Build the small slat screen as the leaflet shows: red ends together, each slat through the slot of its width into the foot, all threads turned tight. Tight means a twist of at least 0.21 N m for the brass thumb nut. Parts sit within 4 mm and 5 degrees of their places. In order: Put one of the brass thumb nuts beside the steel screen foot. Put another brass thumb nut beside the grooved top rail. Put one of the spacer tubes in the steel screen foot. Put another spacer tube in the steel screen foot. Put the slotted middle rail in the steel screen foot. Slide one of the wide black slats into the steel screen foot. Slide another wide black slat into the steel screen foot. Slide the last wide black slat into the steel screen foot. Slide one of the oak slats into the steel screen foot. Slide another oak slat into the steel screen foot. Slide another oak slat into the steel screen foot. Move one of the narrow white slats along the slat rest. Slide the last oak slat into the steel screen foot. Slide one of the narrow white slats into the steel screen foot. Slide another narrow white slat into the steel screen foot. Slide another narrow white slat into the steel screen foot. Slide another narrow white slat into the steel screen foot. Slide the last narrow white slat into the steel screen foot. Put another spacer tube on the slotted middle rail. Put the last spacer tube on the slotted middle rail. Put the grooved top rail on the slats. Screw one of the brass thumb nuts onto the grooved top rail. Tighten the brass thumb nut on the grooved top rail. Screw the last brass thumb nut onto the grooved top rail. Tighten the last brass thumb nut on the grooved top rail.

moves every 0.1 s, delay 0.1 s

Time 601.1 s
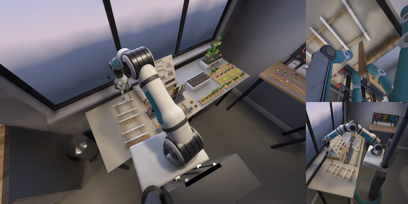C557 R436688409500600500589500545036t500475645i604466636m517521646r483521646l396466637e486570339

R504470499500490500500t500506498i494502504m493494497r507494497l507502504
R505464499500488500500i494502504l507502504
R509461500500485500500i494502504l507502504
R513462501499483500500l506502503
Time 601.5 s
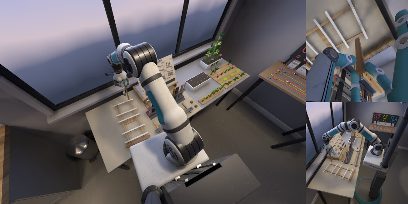C557 R437676409500600501582499558023t500484641i597469641m516515644r484514644l404469642e489564336

R520466501499483500500
R526471502500483500500i499500500
R533478502500483500500l501500501
R539485502500483500500i499500500
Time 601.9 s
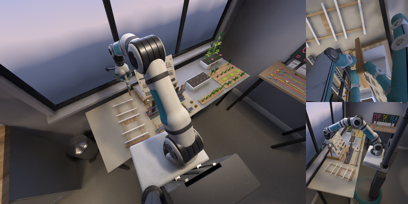C557 R443663410500600500566500575023t500485641i593470644m516514644r484514644l410471644e496555332

R545491503500483500500i498501501
R548494504500483499500i497501501
R550496505500483499500
R552498504500482500500
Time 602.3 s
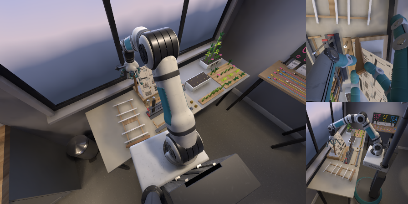C557 R463657412500600501541500591023t500485641i590471645m516514644r484514644l410471645e505549330

R554499504500482500500
R554499504500483499500
R553499504500483499500
R552499504500483500500
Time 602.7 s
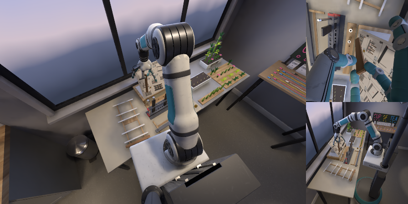C557 R486656414500600501515499599023t500485641i589471645m516514644r484514644l410471645e514545328

R553499504500482500500
R553499503500482499500
R551500502500483499500
R547502501500483499500
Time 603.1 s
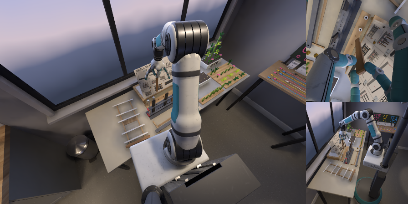C557 R507656416499600500491500600023t500485641i589471645m516514644r484514644l410471645e523544328

R543504497500483500500
R538505492500483500500
R531505488500485499500
R524505485500487499500
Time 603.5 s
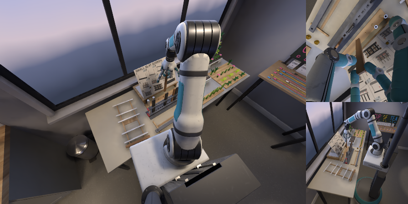C557 R529658416499600500462500593023t500485641i589471645m516514644r484514644l410471645e530543328

R517504485500489500500
R512503487500492500500
R507501490500495499500
R504499493
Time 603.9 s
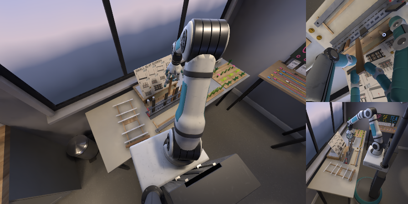C557 R536660411499600500448500585023t500485641i589471645m516514644r484514644l410471645e532542325

R502499496500499500500
hold
hold
hold
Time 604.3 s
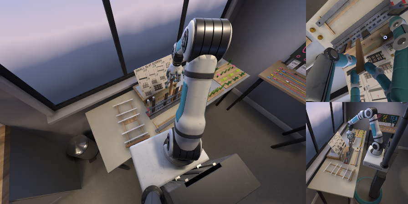C557 R538661408500600500445500583023t500485641i589471645m516514644r484514644l410471645e533541324

hold
hold
R500499498
R499499498
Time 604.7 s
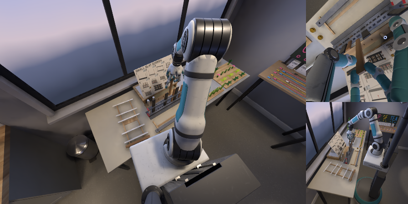C557 R538661408500600500445500583023t500485641i589471645m516514644r484514644l410471645e533541324

hold
hold
hold
hold
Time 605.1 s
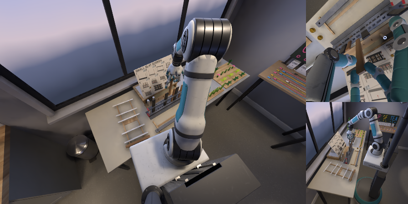C557 R538661408500600500445500583023t500485641i589471645m516514644r484514644l410471645e532541324

hold
hold
hold
hold
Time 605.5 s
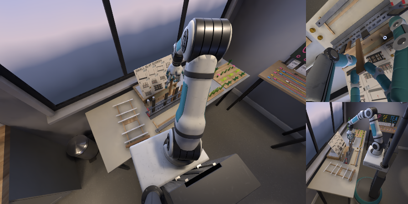C557 R538661408500600500445500583023t500485641i589471645m516514644r484514644l410471645e532541324

hold
hold
hold
hold
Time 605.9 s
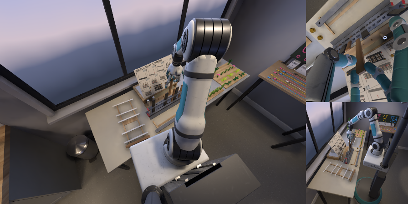C557 R538661408500600500445500583023t500485641i589471645m516514644r484514644l410471645e532541324

hold
hold
hold
hold
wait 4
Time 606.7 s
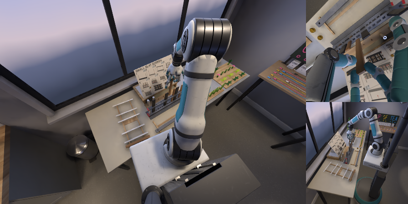C557 R538661408500600500445500583023t500485641i589471645m516514644r484514644l410471645e533541324

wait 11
R500502498
R500504497
R500505497
R500506497
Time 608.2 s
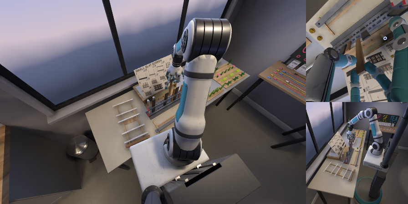C557 R537662408500600500445500583023t500485641i589471645m516514644r484514644l410471645e532541324

R500506497
R500506497
R500506496
R499506496
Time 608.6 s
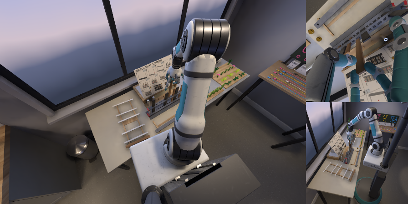C557 R537665407500600500445500583023t500485641i589471645m516514644r484514644l410471645e532542325

R500506498
R500507499
R500507499
R500506499
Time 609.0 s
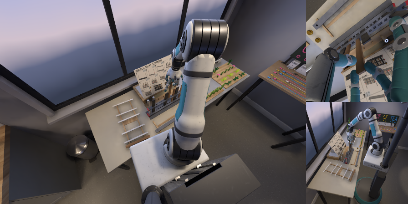C557 R537669406500600500445500583023t500485641i589471645m516514644r484514644l410471645e532542326

R501503499
hold
hold
hold
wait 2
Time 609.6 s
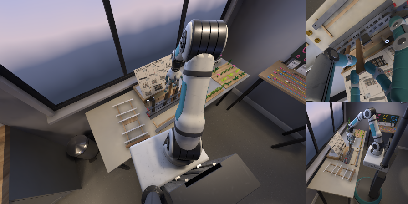C557 R537670406500600500445500583023t500485641i589471645m516514644r484514644l410471645e533543327

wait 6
R502503500500500501500
R504508501499500502500
R504519501499500502500
R503529500
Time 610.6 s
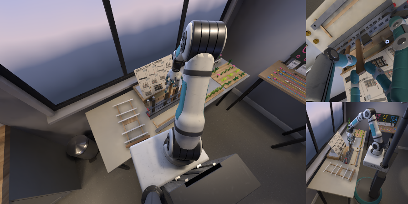C557 R538673407498600499445500583023t500485641i589471645m516514644r484514644l410471645e533544329

R502534499
R501534499
R500529498
R500522498
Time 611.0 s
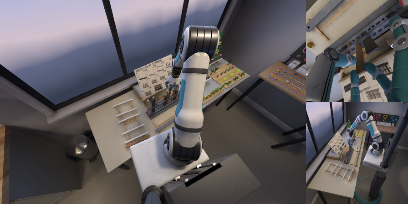C557 R539688407498600499445500583023t500485641i589471645m516514644r484514644l410471645e534551337

R500514499
R500508499m494498498r505498498
R500503498t500495501i506498497m497502499r502502499l494498496
R501500497t500485504i513496492m503510502r497510502l487496492
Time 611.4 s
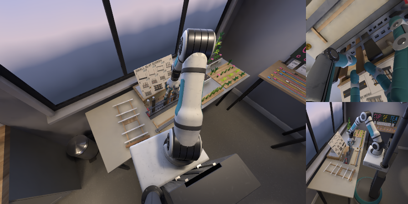C557 R538694407498600499445500583023t500485641i589471645m516514644r484514644l410471645e535554341

R502499497t500480505i518494489m507515503r493514503l482494488
R502499497t500484503i514495490m506514502r494514502l485495489
R502499497i510497492r497509501l489497491
R501499497i507498494m502505500
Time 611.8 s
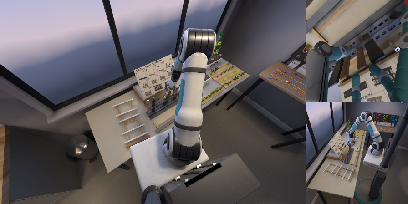C557 R539694406498600499445500583055t500464646i607465634m521528646r478528646l392465633e535554341

Rm501501500r500501500l496499497
hold
R501499499m500499500
hold
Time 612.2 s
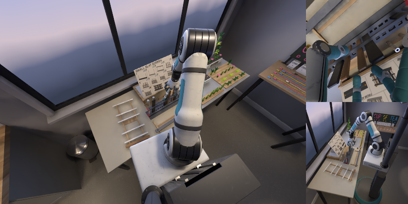C557 R539694405498600499445500583059t500463646i613463629m523531646r478530646l387463629e535554340

hold
hold
R500494499
R499488499
R494481499
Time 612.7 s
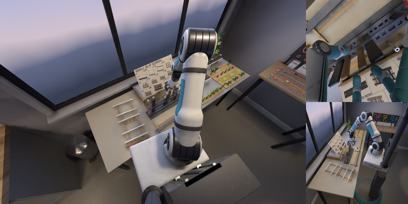C557 R539693405498600499445500583059t500463646i613463629m522530646r478530646l387463629e535553340

R486478499t500501500m499499500r501499500
R471483499500501500500t500504500m497496500r503496500
R457491498t500507500m495494500r505493500
R450496499500501500500t500510500m494492500r506492500
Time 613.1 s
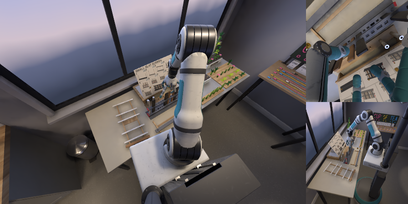C557 R530685406498600499446500584054t500465646i613463629m521528646r479528647l387463629e531549336

R448498499t500511500m493491500r507491500
R448498498500501500500t500511500m493491500r507491500
R448497498t500502499i499500501m498498499r502498499
R448497499500501501500t500506497i496501504m496495497r504494497l503501502
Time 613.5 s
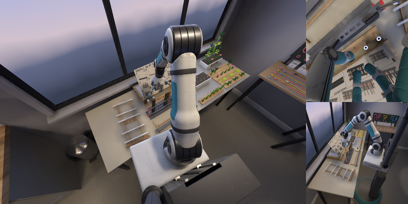C557 R506684405499600499447500585028t500478646i613463629m513518647r487518647l387463629e521549335

R449497499500502501500t500502501i501500500m499498500r502498500l501500500
R449497499t500500501i500500499m500499500r500499500
R448498499500501500500t500504498i499500501m497496498r503496498l502500502
R448498499500501500500t500501501i501499498m499499501r500500501l498499499
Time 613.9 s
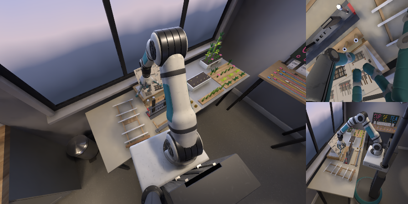C557 R486684405499600499448500586024t500480646i611464631m512516646r489516646l389464630e511551335

R449497499t500502500i502499498m500499500r501499500l499500500
R449497499501501501500t500505498i500501500m498497498r503496498l504502503
R449497500501502501500t500500501i503499497m500501500r500500501l500500499
R449497499t500498502m501502502l498499498
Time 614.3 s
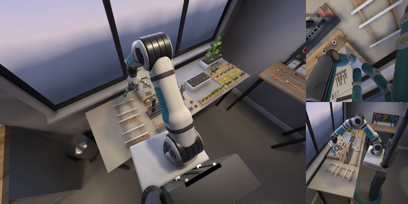C557 R462683405499600499450500587018t500484645i609464633m510514645r490514645l389464631e500555335

R450498499500501500500i504499496r498503502l495498496
R453502500500501500500
R457506501500501501500t500499500i504499496
R464514502500501501500i504499496
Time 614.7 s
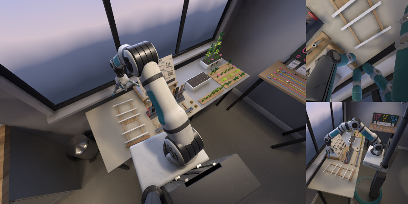C557 R437683405500600499452500588022t500482647i609465633m511516647r489515647l388463630e490563336

R471522504500501500500
R480532505500501500500
R486539506501501501500
R492545507501501501500
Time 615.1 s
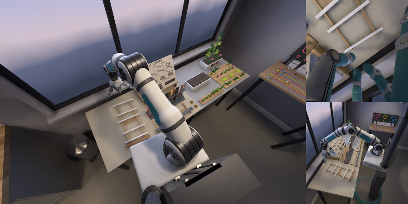C557 R426693406500600499453501588022t500481647i609465633m511516647r489515647l387463629e481576340

R495549508
R496551508501502500500
R497551508
R497550507500501501500
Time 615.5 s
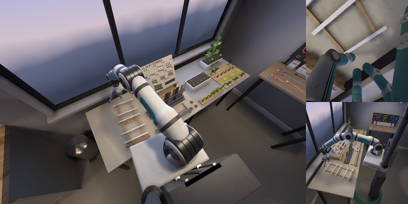C557 R422718410501600500455500589022t500481647i609465633m511516647r489515647l387463629e476594345

R497548506500501501500
R499539503501501500500
R500527501
R501513500
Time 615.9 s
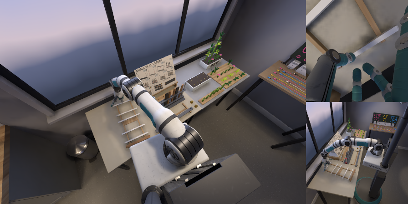C557 R421736412501600499456501590022t500481647i609465633m511516647r489515647l387463629e474616347

hold
hold
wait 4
R502498500
hold
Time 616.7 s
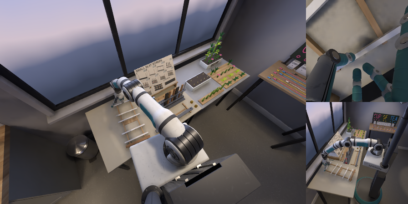C557 R421740413500600500457500590022t500481647i609465633m511516647r489515647l387463629e474619347

hold
hold
R501502499
R501506499500501501500
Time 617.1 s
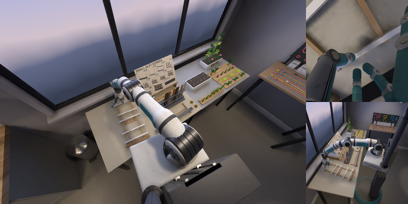C557 R421740413500600500457500590022t500481647i609465633m511516647r489515647l387463629e474619347

R501510499
R501513499
R501513498
R501510498
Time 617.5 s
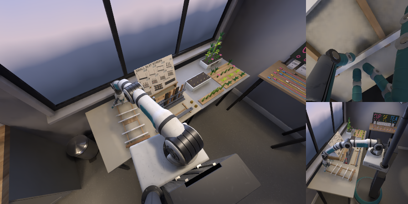C557 R420745412500600500457500590022t500481647i609465633m511516647r489515647l387463629e475624347

R501507499
R501504500
hold
hold
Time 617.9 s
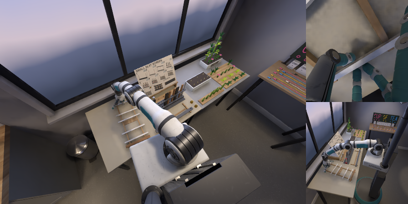C557 R420748412500600500457500590022t500481647i609465633m511516647r489515647l387463629e475629347

Rt500502500m499498500r501498500
Rt500505500m497495500r503496500
Rt500505500r503495500
Rt500505500m496495500r503495500
Rt500505500m496495500r504495500
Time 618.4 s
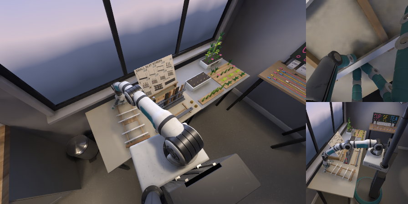C557 R420748413500600500457500590015t500485647i609465633m509513647r491512647l387463629e475629347

Rt500502499m499498499r501498499
Rt500506496i503499497m498496496r503496496l502501501
Rt500510493i500499500m496493494r505493494l506502505
Rt500512493i496501503m494491494r506491494l506502505
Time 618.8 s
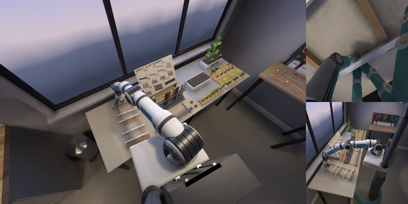C557 R420748413500600500457500590011t500486647i609465633m508511647r492511647l388464630e475629347

R501495499i494502504m495492495r505491495l506502505
R501491499i494502505l506502505
R502486499i494502504l506502504
R502484499i494502504r504491495l506502504
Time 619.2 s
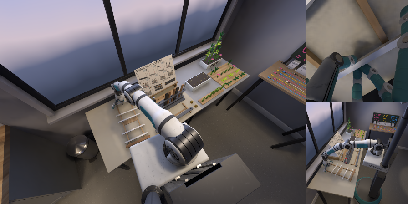C557 R420747413500600500457500590009t500487646i604466637m507510646r493510647l395466636e475627347

R501485499l506502504
R501489499i494502503l507502504
Ri494502503l507502504
Ri494502503m496492495l506502503
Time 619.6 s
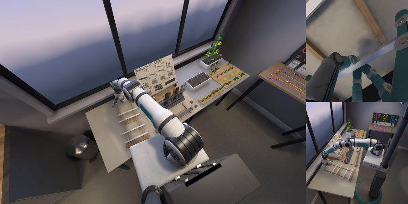C557 R420741412500600500457500590009t500487646i597469641m507510646r493510647l403468641e474621347

R502499499i495502503l505502503
hold
B499500500
B490498500
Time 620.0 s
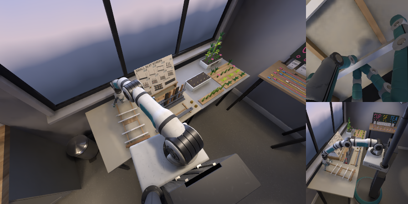C557 R420741412500600500457500590009t500487646i590471645m507510646r493510647l409471644e474620347

B476495500
B463492500
B459491500
B466492500
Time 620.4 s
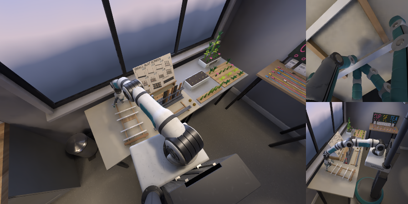C557 R421741411500600500457500590009t500487646i589471645m507510646r493510647l410471645e475619346

Rm497491496r504490495l501500500 B481496500
hold
hold
hold
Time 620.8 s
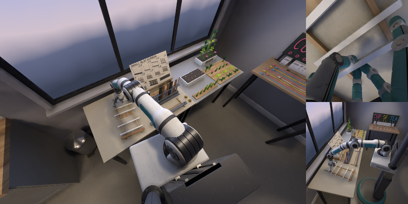C556 R419740413499600500457499590009t500487646i589471645m507510647r493510647l411471645e473621349

hold
hold
hold
hold
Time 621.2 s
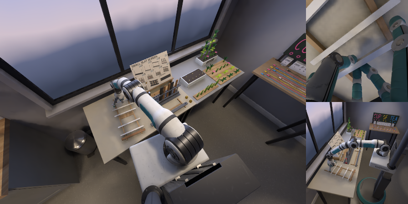C557 R420741412500600500457500590009t500487647i589471645m507510647r493510647l411471645e474620347

hold
Rr503490494
hold
R504498494
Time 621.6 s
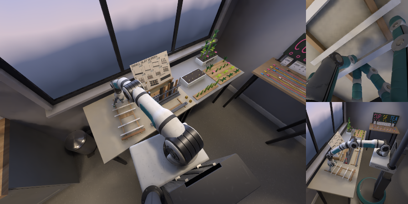C557 R420741412500600500457500590009t500487647i589471645m507510647r493510647l411471645e474620347

R507498485
R511499474
R515499464
R517498458
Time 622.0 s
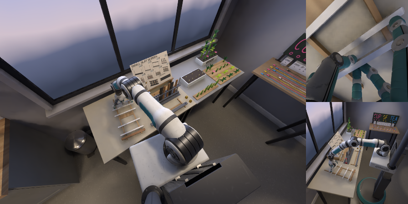C557 R422741408500600500457500590009t500487647i589471645m507510647r493510646l411471645e474612346

R517498457
R518499459
R518500460
R515501463
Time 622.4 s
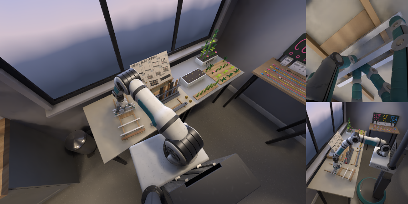C557 R430741388499600501457499590009t500487647i589471645m507510647r493510646l411471645e472596342

R513503468m498491495r502491495
R511505475
R508507482
R506508488
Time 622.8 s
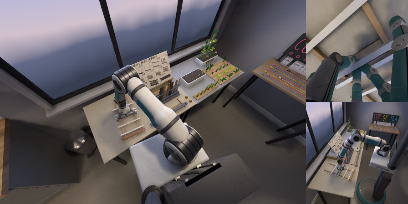C557 R436743374499600500457499590009t500487647i589471645m507510646r493510646l411471645e471590339

R504510494
R502510498
R501508499
R501504500
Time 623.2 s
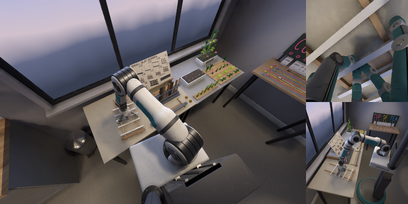C557 R437747371500600500457500590009t500487647i589471645m507510646r493510646l411471645e470593339

hold
R501499500
hold
Rm498492496
Rt500505497m499496498r501496498
Rt500499500m501500500r500501500
hold
Rm501501500r499500500
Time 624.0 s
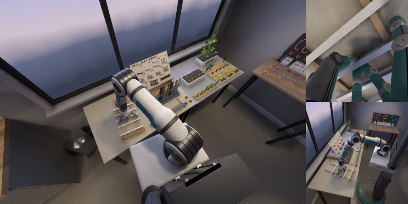C557 R437748371500600500457500590011t500486647i589471645m508510647r492510647l411471645e470594339

Rt500500499r499500500
Rt500499500i502499499m501502500r498501500l498500499
Rt500495500i504499498m503504500r496504500l496499498
Ri513496492l488496494
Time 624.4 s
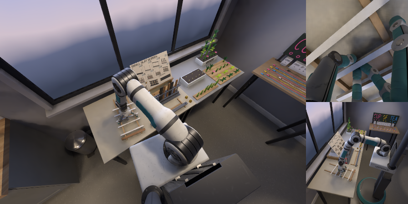C557 R437748371500600500457500590014t500484647i590471645m509512647r492511647l411471645e470594339

Rt500498500i513496492r498503500l483494490
Ri513496491l485495490
R501497499i512496491l489497492
R501493499i509497493l493498494
